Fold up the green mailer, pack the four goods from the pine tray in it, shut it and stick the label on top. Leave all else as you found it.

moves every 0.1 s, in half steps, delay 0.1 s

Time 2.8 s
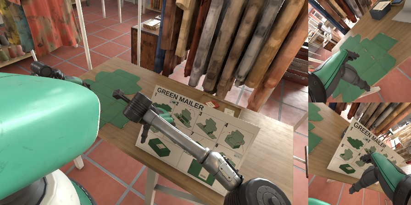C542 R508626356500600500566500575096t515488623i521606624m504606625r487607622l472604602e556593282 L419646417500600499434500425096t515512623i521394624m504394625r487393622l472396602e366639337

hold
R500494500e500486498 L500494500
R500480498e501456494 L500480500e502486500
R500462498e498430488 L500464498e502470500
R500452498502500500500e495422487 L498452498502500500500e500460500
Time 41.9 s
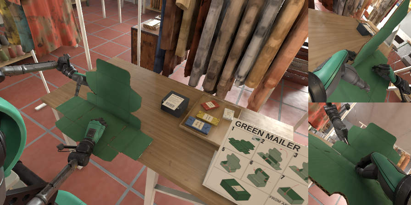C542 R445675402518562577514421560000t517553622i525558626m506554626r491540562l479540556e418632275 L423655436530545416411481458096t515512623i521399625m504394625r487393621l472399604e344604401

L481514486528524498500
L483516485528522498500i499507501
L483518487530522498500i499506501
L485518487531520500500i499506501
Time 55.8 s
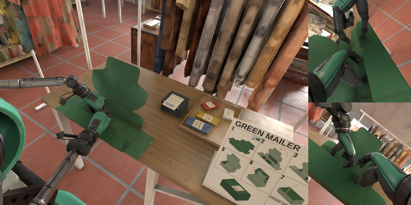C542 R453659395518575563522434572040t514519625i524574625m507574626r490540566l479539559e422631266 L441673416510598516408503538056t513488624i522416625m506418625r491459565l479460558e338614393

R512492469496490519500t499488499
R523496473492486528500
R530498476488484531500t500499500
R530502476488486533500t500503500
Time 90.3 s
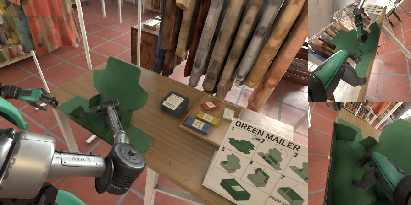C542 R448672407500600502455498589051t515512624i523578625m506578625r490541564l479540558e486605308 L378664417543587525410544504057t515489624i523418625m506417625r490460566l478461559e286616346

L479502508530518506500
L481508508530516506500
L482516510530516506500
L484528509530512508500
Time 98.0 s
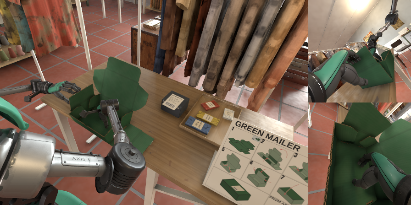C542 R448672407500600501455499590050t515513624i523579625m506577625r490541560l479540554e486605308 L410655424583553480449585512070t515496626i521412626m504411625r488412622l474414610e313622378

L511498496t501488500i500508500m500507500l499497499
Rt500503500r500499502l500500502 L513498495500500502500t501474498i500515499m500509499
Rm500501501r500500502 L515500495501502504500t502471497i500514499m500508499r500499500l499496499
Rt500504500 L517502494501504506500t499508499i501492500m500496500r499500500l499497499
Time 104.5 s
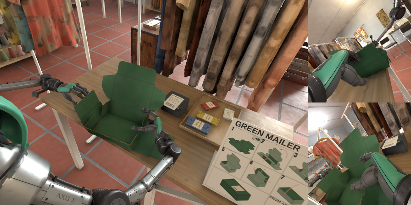C542 R493648390411517543539481590086t515496625i524597625m507597626r490540566l479539560e479617287 L420656419569566472436575519063t515492625i521414625m504414626r488413622l474418611e317619384

R506502507498496500500t500499500i500499500
R511504514495494503500t500505501i500496501m500497500r500500499l500500499
R509508513487496507500t500500499i500499500m500499500r500501500l500499500
R503512505479498508500t500502500i500498500m500498500r500500499
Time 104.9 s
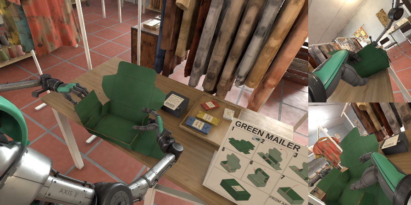C542 R494648391410517540538483591084t515497625i524596626m507596626r490540566l479539559e480616290 L420656419569566472436575519063t515492625i521414625m504414626r488413622l474418611e317619384

R500514498477500509500t501509501i500495501m500495500r500500498l500500498
R496512493477502509500t500499500i500501500m500501500r500500501l500501500
R492510481481500506500t500497499r500500501l500500501
R488508474485500505500
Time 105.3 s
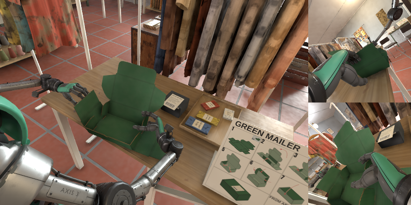C542 R494651391409517537538502593078t515501625i524594626m507594626r490540565l479539559e481615290 L420656419569566472436575519063t515492625i521414625m504414626r488413622l474418611e317619384

R490508471485500505500
R491508475485500507500
R492510481m498501500
R493510487498500500500
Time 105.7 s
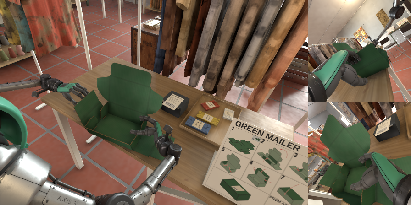C542 R492653385408517535537513592083t515497624i524596626m508595626r490540566l478539560e482613282 L420656419569566472436575519063t515492625i521414625m504414626r488413622l474418611e317619384

R496512491505500497500m497501499
R499514494513500495500t500503500i500498500m497498500
R500514498515500495500t500505500i500496500m498496500
R500512500513500495500t500505500i500496500
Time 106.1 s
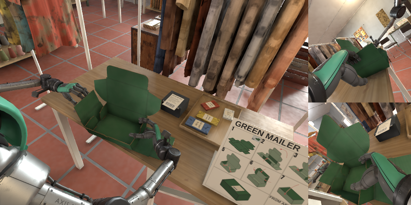C542 R491655383408517536538505592080t515499624i524595626m508593625r490540566l478539560e481615281 L420656419569566472436575519063t515492625i521414625m504414626r488413622l474418611e317619384

R501510504509500496500t500504501i500499500m499498500
R501506506505500497500t500512500i500495500m499494499r500500498l501501498
R501508506506500499500t501524499i499488501m499489499r500500497l501500497
R503510505508500498500t502536494i499481499m498483497r500500497l501500497
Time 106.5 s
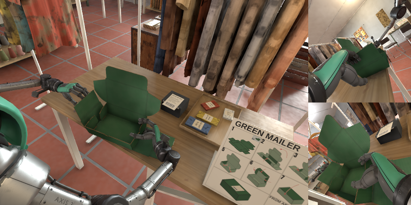C542 R491656384409518538538498593064t516509625i524589626m508586625r490540565l479539559e479617283 L420656419569566472436575519063t515492625i521414625m504414626r488413622l474418611e317619384

R503510505507500496500t501532492i499481498m498484497r500500497l501500497
R501510506509500496500t500511497i500491498m499494499r500500497
R501510504511500496500t498490502i500502500m499504501r500500497l500500498
R501512504509500496500t498481505i500508501m500508502r500500497l500500498
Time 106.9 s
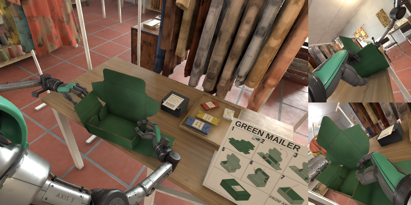C542 R492657385410517539538490592015t518540619i523570624m507571623r490540561l479539555e478618287 L420656419569566472436575519063t515492625i521414625m504414626r488413622l474418611e317619384

R500512502505500497500t496480504i500509501m500509502l500500498
Rt495482503i501507501m499508502r500501497l500501498
Rt494484502m499506501r500501499
Rt493485502i500503500m499505501r499502500l500501500
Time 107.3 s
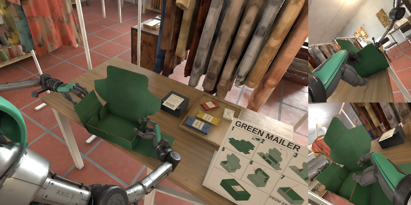C542 R492657386410517540537485592036t523528623i523580625m508578625r490540558l479540553e477618290 L420656419569566472436575519063t515492625i521414625m504414626r488413622l474418611e317619384

R497516496500500500500t492487501r500501502l500500501
Rt491488500i500502499m499504500r500500503l500500502
Rt491489500l501499503
Rt490489500i500501500r500500503
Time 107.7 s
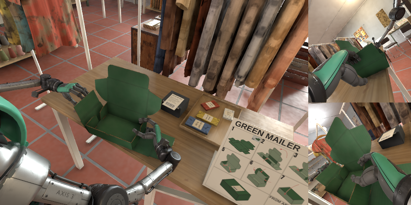C542 R492657386410517539537485592046t525521624i523583625m508581625r490541560l478540554e477618290 L420656419569566472436575519063t515492625i521414625m504414626r488413622l474418611e317619384

Rt490489500m498503500l500500502
Rr500500502l500500502
Ri500501500 L502500498500500498500t500503500i500497500m500497500r500497500l498491498
Rr500499502 L504504481500490488500t500504500i500496500m500495500r500496500l498490497
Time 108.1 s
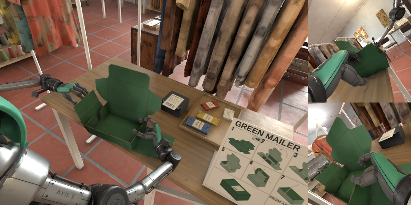C542 R492657386410517539537485592049t525520624i523584625m508583625r490541563l479540557e477618290 L420656419569566472436575519063t515492625i521414625m504414626r488413622l474418611e317619384

R497518496l500500501 L507506464499482478500t500501500i500499500m500499500r500499500l499495499
R495520495 L512506457499480478500i500501500r500501500l500498499
R495522495 L519502463500484482500r500502500
L531496473500492490500i500501500
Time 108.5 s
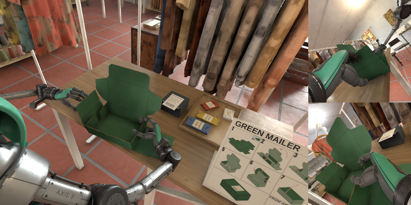C542 R492657386410517540537485592050t526519624i523585625m508583625r490540565l478539558e477618290 L422656412581556481446583512067t515494625i521412625m504412626r488411622l473411609e314624374

R497522496 L541492479t500498500i500502500m500502500r500502500l500501500
L540494484t500497500m500501500r500502500
R495522497 L534494487500500500500t500489500i500506500m500503500
L531494490t501480498i500510499m500506499
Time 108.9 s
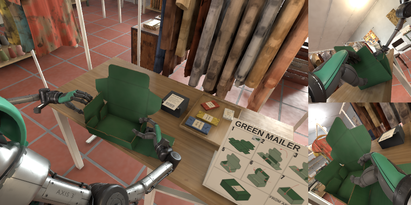C542 R492657386410517539537485592050t526519624i523585625m508583625r490540565l478539558e477618290 L430655407583553483448585511063t515492625i521415625m504414626r488413622l473412609e317627370

L531496490500500502500t501481498i500510499m500506499e510500508
L533500491500502508500t501493499i500503500m500503499
L535504491501504514500t499506501i500498501r500503500l500503500
L539506490502506520500t499515502i500493501m500498501
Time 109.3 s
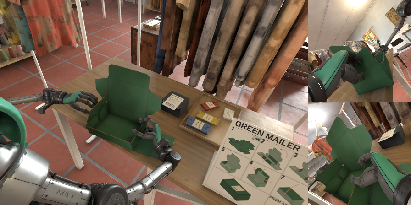C542 R492657386410517539537485592050t527519624i523585625m508583625r490540565l478539558e477618291 L436654405581556482445583511037t516474623i521425625m504420624r488414622l473412609e320627372

R497522495 L541508490503508526500t499513501i500492501
L533510493506506531500i500491500
L524512495509504533500i500494500m500499500
L516512497511504534500
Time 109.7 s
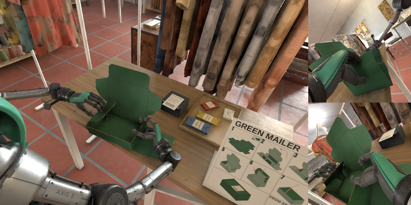C542 R492657386410517540537485592050t527519624i523585625m508583625r490540565l478539558e477618291 L442656403567572480430570517057t515488625i521416625m504418625r488416622l473415609e323623380

L512514500511502534500t500497500i500502500m500503500r500503500l500504500
L510514500509502535500t500495500i500505500m500504500r500505500l500505500e511456553
L510518500509502535500t500496500e518456549
L508520500511502532500i500505500m500499501e523462542
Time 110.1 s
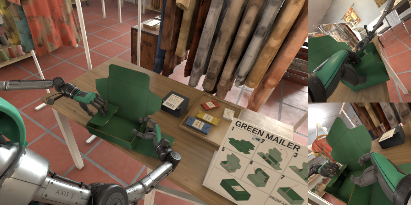C542 R492657386410517540537485592050t526519624i523585625m508583625r490540565l478539558e477618291 L444659402547587485416549523052t515486625i521418625m504420624r488420622l473419609e324615391

L504524501510502531500t501495499i500502500m500500501r500503500l500502500
L502524502505502524500t501494499
Li500501500
Lt500498500
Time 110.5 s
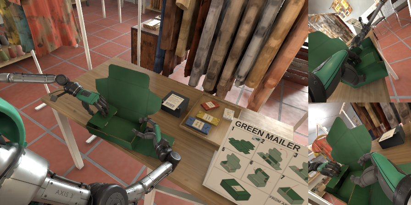C542 R492657386410517540537485592049t526520624i523585625m508583625r490540565l478539558e477618291 L444659403533594490410535527046t516480624i521420625m504419623r488422622l473421609e328608398

Lt499505501i500502500m500503502r500499500l500498500
Rt491489500 Lt500498500i500503500m500500502r500501500l500501500
R497524496t492490500i500499500m498500500r500500501l500500501 L500524500500502508500t500494500i500504500
Rt489492500i500497500m498498500 L500524500500502512500t500493499m500500502
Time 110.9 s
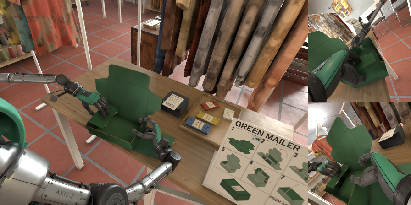C542 R492657386410517540537485592049t527520624i523585625m508583625r490540565l478539558e477618291 L444659403533594490410535527046t515481624i521421625m504419623r488423622l473421609e328608398

R497524496t488493500i500496500m498497500 L500524500501502514500
Rm498498501 L502526500501502514500
R497526496t485491500m498498501 L502528500501500514500
Rt483489500 L500528500503500514500
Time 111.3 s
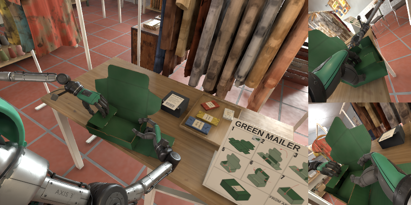C542 R492657386410517540537485592045t527521624i523581625m509581625r490540566l478539559e477618291 L444659403529595491409531528044t515479624i521421625m504419623r488423622l473422609e329607399

Rt481488500m497499500 L500530500501502516500
Rt479487500m497499500 L500530500501502516500
Rt477486499m497499500
Rt475486498m496499500
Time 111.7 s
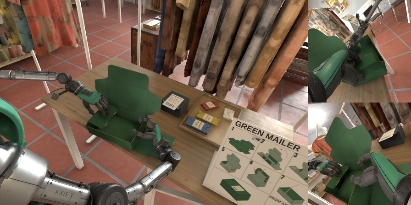C542 R492657386410517540537485592047t526518624i523581625m508580625r490540566l478539559e477618291 L444659403525596492408527529043t515478624i521420625m504419624r488423622l473422609e330606400

Rt476485498
Rt475485497
R497532495t473485496 L500532500
Rt481496499i500497500m499497500
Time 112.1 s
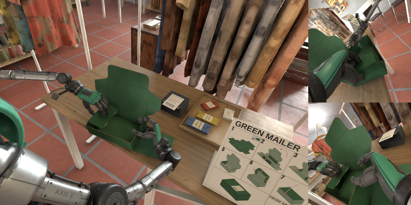C542 R492656387410517540537485592048t523517625i523581625m506579625r490540566l478539559e477618291 L444659403525596492408527529043t515478624i521420625m504419624r488423622l473422609e330606400

Rt489504500i500492500m500495500
Rt491504500i500489500
Rt490501500i500495500m499495500 Lr500501500
Rt489503500i500496500m499494500
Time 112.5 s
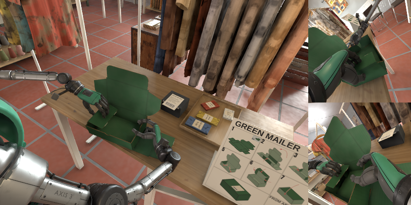C542 R492657386410518539537485592038t527522625i523572625m508578626r490540566l478539559e477618291 L444659403525596492408526529043t515478624i521421625m504419624r488423622l473422609e330606400

hold
Rm498493499
Rm497492499
hold
